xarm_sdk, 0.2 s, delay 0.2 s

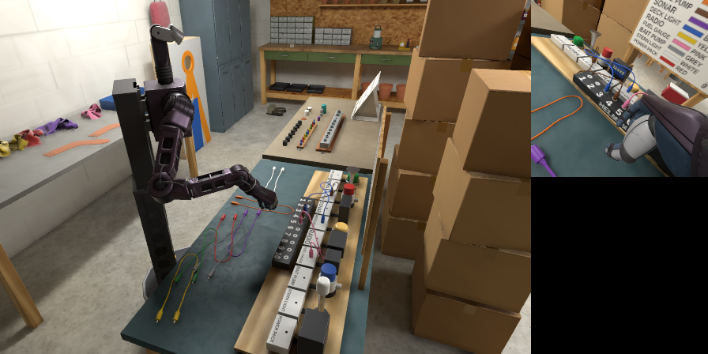R 327 -418 107, 10 20 -98, 89 -45 0, 18, tips 12 18 104, 13 61 105, 5 36 62, -8 34 55, -18 33 50. Base. Camera -35 -1387 838, 30 81 -50, 94 -35 -2
arm.set_servo_cartesian([326.7, -417.6, 107.2, 179.9, -12.8, 63.1])
arm.set_gripper_position(187)
arm.move_thumb(12.3, 18.2, 104.4)
arm.move_index(12.6, 60.8, 105.3)
arm.move_middle(5.4, 36.2, 62.3)
arm.move_ring(-8.4, 34.0, 55.3)
arm.move_little(-18.2, 32.8, 49.7)
base.move(0.0, 0.0, 0.0)

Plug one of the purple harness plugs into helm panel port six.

arm.set_servo_cartesian([312.9, -374.3, 91.3, 180.2, -29.3, 56.7])
arm.set_gripper_position(183)
arm.move_thumb(12.6, 18.6, 104.5)
arm.move_index(12.7, 60.6, 105.2)
arm.move_middle(5.4, 36.3, 62.5)
arm.move_ring(-8.4, 34.0, 55.4)
arm.move_little(-17.4, 32.8, 49.4)
